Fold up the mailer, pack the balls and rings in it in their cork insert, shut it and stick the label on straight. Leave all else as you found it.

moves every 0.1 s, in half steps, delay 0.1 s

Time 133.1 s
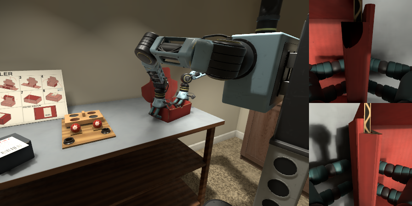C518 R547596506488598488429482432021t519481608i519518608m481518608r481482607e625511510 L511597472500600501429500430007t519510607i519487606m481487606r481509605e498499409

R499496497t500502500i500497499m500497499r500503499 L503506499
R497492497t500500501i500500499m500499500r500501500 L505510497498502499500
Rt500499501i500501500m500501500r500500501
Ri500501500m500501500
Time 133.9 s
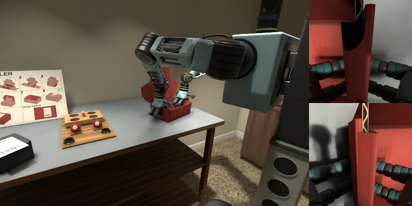C518 R547595506488598488429483432022t519480609i519518609m481518609r481481609e624510510 L511597471500600500428500430007t519510607i519487606m481487606r481509605e498499409

R500500500503500497500t500503499i500496498m500496498r500506497
R502502501506500494500t500507496i500490494m500490494r500512493
R505502504510500489500t500511493i500484489m500484489r500517488
R505500504513500487500t500510493m500485489r500516488
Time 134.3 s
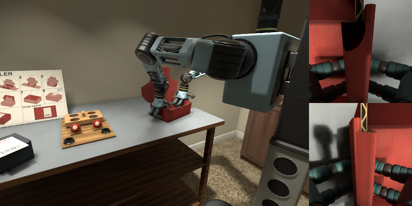C518 R548595506490599490429486431016t519483607i519515607m481515607r481484607e623510510 L511597471500600500428500430007t519510607i519487606m481487606r481509605e498499409

R505498504515500486500t500509495i500488492m500487491r500515490
R507498504516500484500i500492495m500491494r500512493
R507498504516500484500t500504497i500495497m500494496r500509495
R507498504513500487500t500502499i500496498m500495497r500506497
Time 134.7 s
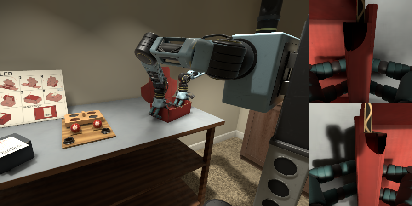C518 R549595508499600498428498431004t519489605i519510605m481510605r481490605e620509509 L511597471501600501428501430007t519510607i519487606m481487606r481509605e498499409

R505502504t500501499i500497498m500496497r500505497
R502504501503500499500t500499500i500497498m500496497r500503497 Lr500499500
R501508498499500502500i500498498m500497497r500503497
R499512497497500503500t500499501i500498499m500497498r500502498
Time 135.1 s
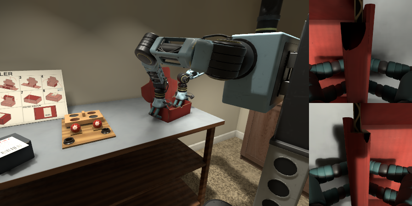C518 R549596508502600502428502431006t519489606i519511606m481511606r481490606e618508508 L511597471500600500428501430007t519510607i519487606m481487606r481509605e498499409

R499512497497500503500i500499499m500498498
R499508497r500503497 Lr500498500
hold
hold
R503500499504500495500i500499500m500499499r500502499 L501500496494502506500i500501500m500501500r500499500
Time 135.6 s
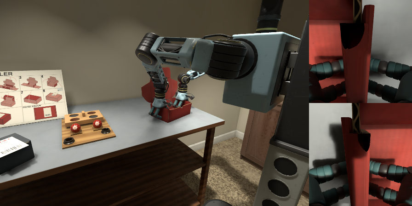C518 R549597508500600500428500431007t519488607i519511606m481511606r481489606e618509508 L511597471500600500428500430007t519510607i519487606m481487606r481509605e498499409

R504492501507500492500i500500501m500500501r500500501 L500492494490502511500i500501500m500501500r500500499
R504494501i500501500m500501500r500499500 L500494494490502511500t500501500i500499500m500499500r500501500
R502500501i500500499m500499500r500500499 L501502496
R503508497m500499499r500500499 L501510496
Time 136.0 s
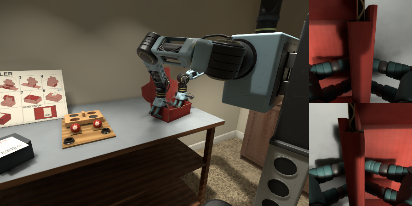C518 R549596508503600502428504431008t519488607i519512607m481512607r481489607e617508508 L511596471496600495428494431008t519510607i519486607m481486607r481510605e500498411

R503514497 L501516496
R501518498503498499500m500498499 L501520496i500501499
R501522498i500499500m500498499 L501522496497500501500
R503524499 L499526496
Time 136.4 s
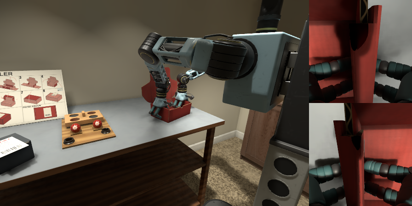C518 R549597508503600503428505431008t519488607i519512606m481512607r481489606e616509508 L511597471494600495428492431010t519511607i519486607m481486606r481510605e501499412

R503526499501500496500i500499500m500498499r500501501 L499528496
R503526499i500499500 L499528496499500502500m500501499
Rt500499500 L499530497i500501499e501520503
R503526499r500501500 Le499524502
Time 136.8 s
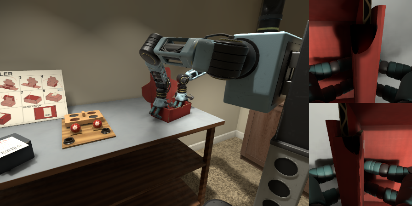C518 R549597508504600504428506431007t519488607i519511606m481511606r481488607e615509507 L511597471494600494428492431009t519511607i519486606m481486606r481510605e501500413

Ri500499500 Li500502500
Rm500498499
Rt500501500r500501499 Lm500501500r500500499
hold
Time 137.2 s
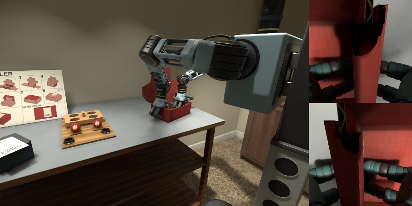C518 R549597508504600504428506431008t519487607i519511606m481511606r481488607e615510507 L511597471494600494428492431009t519511607i519486606m481486606r481510605e500501412

hold
R503514499t500495500i500504500m500503499r500496499 L497516495t500505500i500496500m500496500r500504500
R503496499t500484505i500516505m500516504r500484504 L499500496t500516505i500484507m500483508r500517506
R500456500t500472512i500527511m500527510r500473510 L501464498t500524511i500474514m500469517r500524511
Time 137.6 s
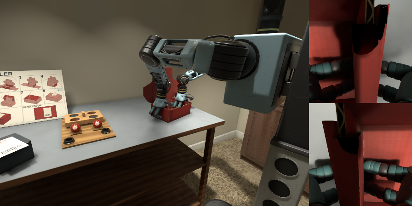C518 R549597508504600504428506431009t519487607i519511606m481511606r481488607e615510507 L511597471494600494428492431010t519512607i519486607m481486606r481511605e500501412

R496412499t500480511i500521510m500522510r500480510 L504422501499500502500i500478512m500481511r500519511
R497376495502500501500t500489507i500515508m500515509r500486509e520432504 L506388502t500512507i500487507m500489506r500514509
R505368491t500498502i500506504 L508378496i500496502
R526378492499500502500 L500386481t500502501r500504503
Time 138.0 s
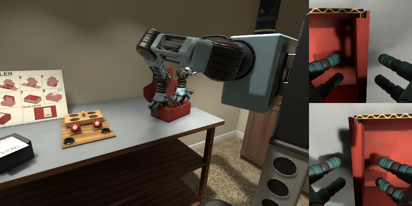C518 R549585509505600504428506431054t519463619i519533617m481533616r481467616e618503508 L511587472493600494428491431055t519535618i519463619m481464619r481532616e499494409

R553398492r500499501 L489402463501502498500
R587426491495500503500 L476434433503502497500i500501500
R611450488 L467464407505502497500
R625466484495498503500 L460486390505502497500
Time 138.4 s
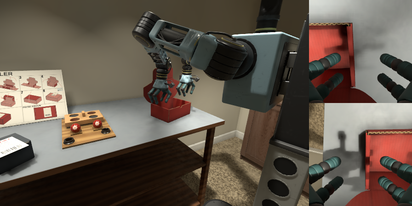C518 R557566507503600504428505431057t519464619i519537619m481537619r481463619e630493510 L509569466494600495427492432058t519537619i519463619m481463619r481536619e496482400

R630474484 L460496386506504496500
R630476484496498501500 L460502386504504495500e456520376
R621478485496500501500 L462510391504504495500e458548371
R584486488496500501500 L469540414503504497500e466570398
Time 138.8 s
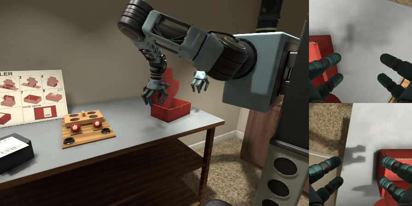C518 R579560505500600502429502430057t519464619i519537619m481537619r481463619e655494508 L502567446496600500426496433057t519537619i519463619m481463619r481536619e487480379

R542494493 L479568441505502497500e477572436
L489564469
hold
hold
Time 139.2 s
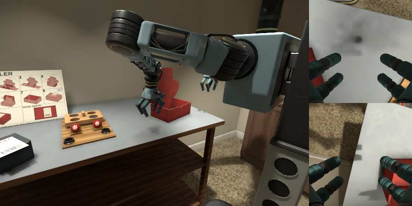C518 R590558504499600500429500430057t519464619i519537619m481537619r481463619e666497505 L498575434498600503425500434057t519537619i519463619m481463619r481536619e483492364

hold
hold
hold
hold
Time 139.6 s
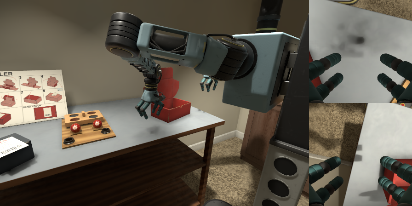C518 R590559504500600500429500430057t519464619i519537619m481537619r481463619e666497505 L498577434497600503425500434057t519537619i519463619m481463619r481536619e482492364

Lt500501501i500498501m500498501r500502501
Lt500508507i500491506m500491507r500509507
Lt500519511i500481511m500481511r500519511
Lt500523511i500476511m500476511r500524511
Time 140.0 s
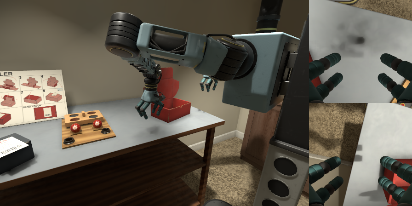C518 R590559504500600500429500430057t519464619i519537619m481537619r481463619e666497505 L497577434497600503425500434061t519539621i519461621m481461621r481539621e482492364

Lt500519507i500479507m500479507r500521507
hold
Lt500506500i500493500m500493500r500507500
hold
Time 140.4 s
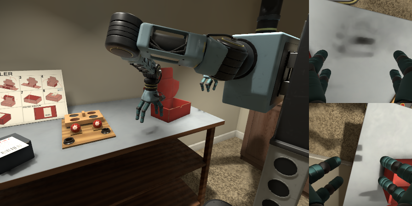C518 R590559504500600500429500430057t519464619i519537619m481537619r481463619e666497505 L497577434497600503425500434110t519563632i519437631m481437632r481563631e482492364

hold
Rt500498501i500501501m500501501r500499501
Rt500491507i500508507m500508507r500492507
Rt500481511i500519511m500519511r500481511
Rt500478511i500524511m500524511r500476511
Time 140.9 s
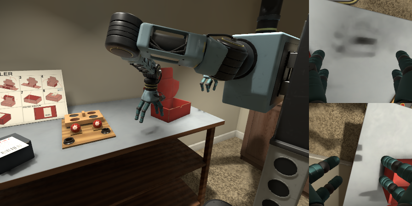C518 R590559504500600500429500430066t519458623i519540622m481541622r481460622e666497505 L497577434497600503425500434112t519566631i519434631m481434631r481566631e482492364

Rt500482506i500521507m500521507r500479507
hold
Rt500494500i500507501m500507501r500493501
Ri500503500m500503500r500497500
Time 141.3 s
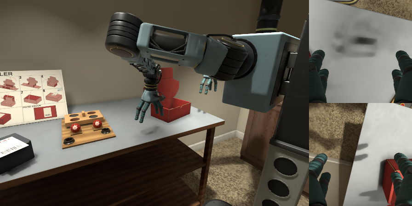C518 R590559504500600500429500430111t519437631i519564631m481564631r481436631e666497505 L497577434497600503425500434112t519566631i519434631m481434631r481566631e482492364

hold
Rt500499500 B500503499
B502511495
B504523490
B507535486
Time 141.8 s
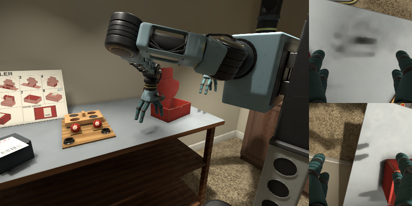C518 R590559503500600500428500430112t519434631i519566631m481566631r481434631e665497504 L497576434497600502425499434112t519566631i519434631m481434631r481566631e481492364

B508545482
B510553478
B511559475
B513563474
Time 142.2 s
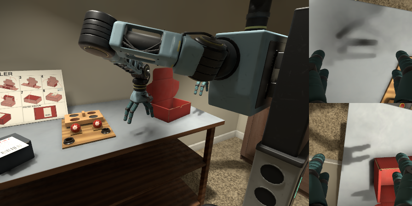C518 R579559494500600500425500434112t519434631i519566631m481566631r481434631e655496491 L482577430498600503421500438112t519566631i519434631m481434631r481566631e463492361

B513564473
B512562474
B511559475
B510553478
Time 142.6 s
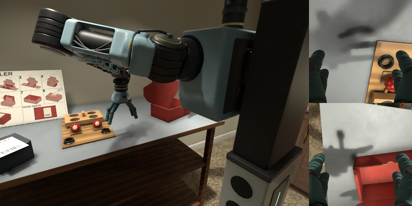C518 R563559482500600500420500440112t519434631i519566631m481566631r481434631e639497473 L462577426498600503417500445112t519566631i519434631m481434631r481566631e437492359

B509545481
B507536485
B504525489
B502513495
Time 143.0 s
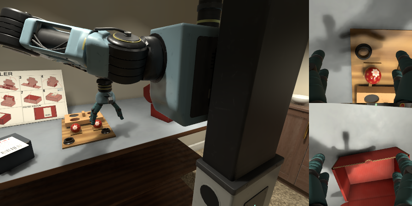C518 R550559474500600500416501445112t519434631i519566631m481566631r481434631e626497461 L446577424498600503413500450112t519566631i519434631m481434631r481566631e418492358

hold
hold
hold
hold
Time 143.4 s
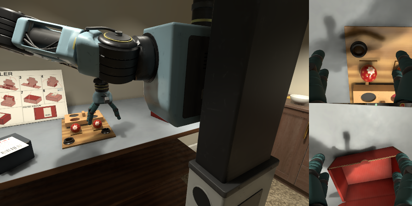C518 R549559473500600500416500446112t519434631i519566631m481566631r481434631e624497458 L444577424498600503413500451112t519566631i519434631m481434631r481566631e415492358

hold
hold
hold
hold
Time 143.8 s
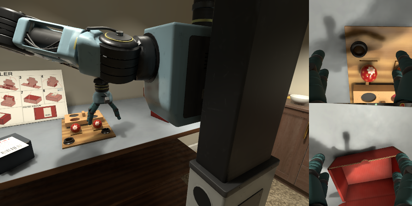C518 R548559473500600500416500446112t519434631i519566631m481566631r481434631e623497459 L444577424498600503413500451112t519566631i519434631m481434631r481566631e415492358

L507544498t500493500i500508500m500507500r500493500e498534514
L509584499t500488500i500512500m500512500r500488500e496558520
L507588498i500512500r500488500e496560518
L505560497t500489500i500511500m500511500r500489500e499544510
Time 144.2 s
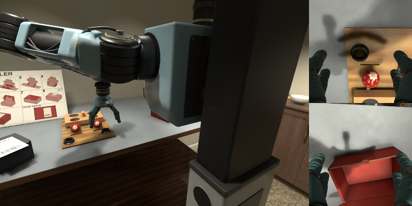C518 R549559473500600500416500446112t519434631i519566631m481566631r481434631e623497459 L445583424498600503413500451105t519560632i519439631m481439632r481561631e414497360

L503528497t500489500i500511500m500511500r500489500e500522506
L503510497t500489500i500511500m500511500r500489500
Lt500489500i500511500m500511500r500489500
Lt500489500i500511500m500511500r500489500
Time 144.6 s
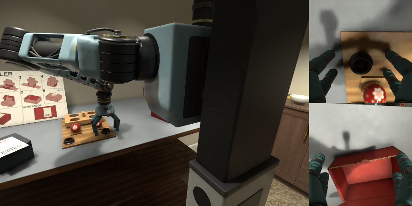C518 R549559473500600500416500446112t519434631i519566631m481566631r481434631e623496459 L445591424498600503413500451078t519546632i519452631m481452632r481548631e414502361

L498500499500502500500t500489500i500511500m500511500r500489500
Lt500496500i500510500m500510500r500491500
Lt500496500i500505500m500505500r500495500
Lt500498499i500501499m500501499r500499499
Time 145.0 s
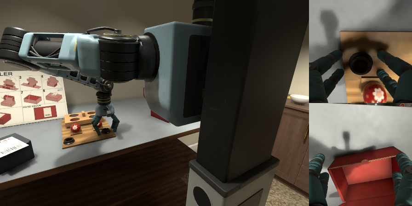C518 R549559473500600500416500446112t519434631i519566631m481566631r481434631e623496459 L445591424498600503413500451054t519534632i519464631m481464632r481536631e414502361

Lt500494499i500506499m500506499r500494499
Lt500490500i500511500m500511500r500489500
Lt500488500i500512500m500512500r500488500
Lt500488500i500512500m500512500r500488500
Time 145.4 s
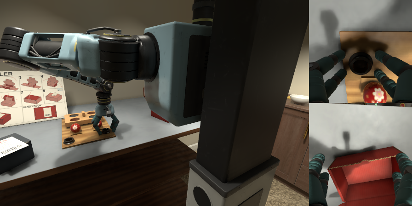C518 R549559473500600500416500446112t519434631i519566631m481566631r481434631e623496459 L445591424498600503413500451044t519529631i519470631m481469631r481530631e414502361

Lt500489500i500512500m500512500r500488500
Lt500497499i500505499m500505499r500495499
Lt500494498i500510497m500511497r500490497
Lt500491496i500515494m500517493r500485494
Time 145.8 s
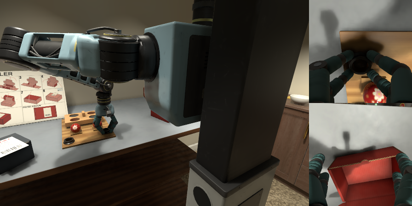C518 R549559473500600500416500446112t519434631i519566631m481566631r481434631e623496459 L445591424498600503413500451020t519517631i519482631m481481631r481519631e414502361

L501492498t500490496i500515494r500484494
L501458498m500514494
L497422503
L480410523
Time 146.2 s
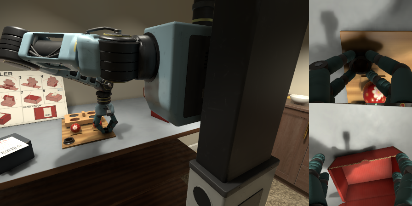C518 R549559473500600500416500446112t519434631i519566631m481566631r481434631e623496459 L445589424498600503413500451015t519515630i519484630m481484630r481517630e414502361

L462422544
L442452567
L431478581
L425494587e518504561
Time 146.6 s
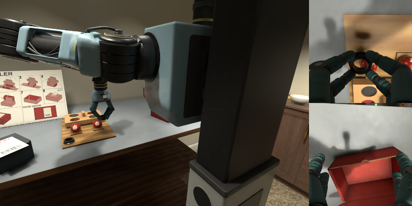C518 R549559473500600500416500446112t519434631i519566631m481566631r481434631e623496459 L439575431498600503413500451015t519515629i519484630m481484630r481517630e415497361

L425500587e522506566
L428506584e526512568
L436512574
L457510549
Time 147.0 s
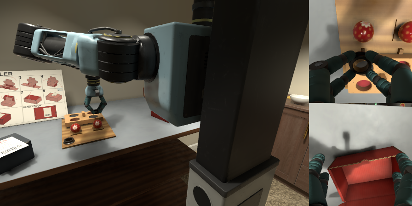C518 R549559473500600500416500446112t519434631i519566631m481566631r481434631e623497459 L426575447499600502413500451015t519515629i519484630m481484630r481517630e418498372

L480506523
hold
hold
hold
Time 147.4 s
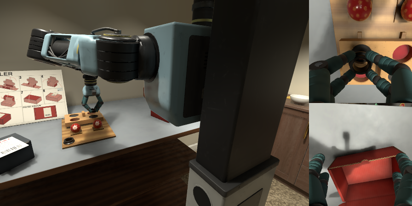C518 R549559473500600500416500446112t519434631i519566631m481566631r481434631e624497459 L420577453499600503413500452015t519515629i519484630m481484630r481517630e421501378

hold
hold
L499516496
L500532494
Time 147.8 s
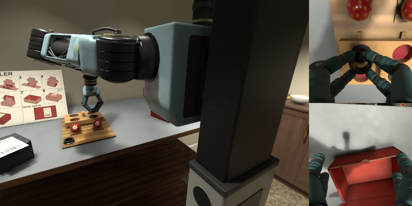C518 R549559473500600500416500446112t519434631i519566631m481566631r481434631e624497459 L420577453498600503413500452015t519515629i519484630m481484630r481517630e421501378

L500538494
L501530498
L501516498
hold
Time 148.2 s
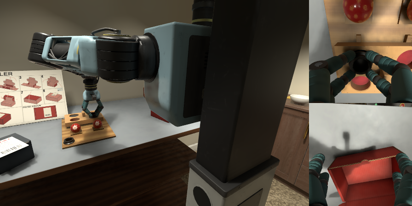C518 R549559473500600500416500446112t519434631i519566631m481566631r481434631e624497459 L420583453498600503413500451015t519515629i519484630m481484630r481517630e421503378

L501500498
hold
Lt499493498i501513495m501512495r501485494
Lt499495498i501510496m501509496r501489495
L501496498t500498500i500503499m500503499r500496499
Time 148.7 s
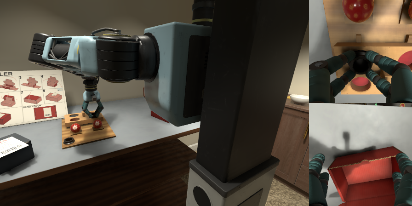C518 R549559473500600500416500446112t519434631i519566631m481566631r481434631e624497459 L420584453498600503413500451015t519515630i519484630m481484630r481517630e421504378

L501492498t500501500i500499500m500499500r500501500
L501484498t500503500i500497500m500497500r500503500
L500472494t500505500i500495500m500495500r500505500
L499454479t500514500i500486500m500487500r500514500
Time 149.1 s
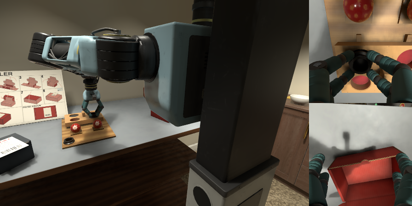C518 R549559473500600500416500446112t519434631i519566631m481566631r481434631e624497459 L420582453498600503413500452020t519518630i519482630m481481630r481519630e421503378

L495444456t500514501m500487501
L491456425t500510501i500490501m500491501r500509501
L486478401
L484494388
